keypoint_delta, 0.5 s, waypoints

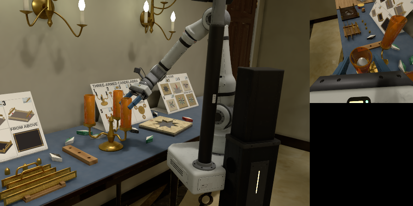R -120 309 1247, -64 62 -45, -58 -1 81, 70. Base. Camera 1333, 1 23 97, 100 -4 0

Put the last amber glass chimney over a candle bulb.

R529463522517501477482500525
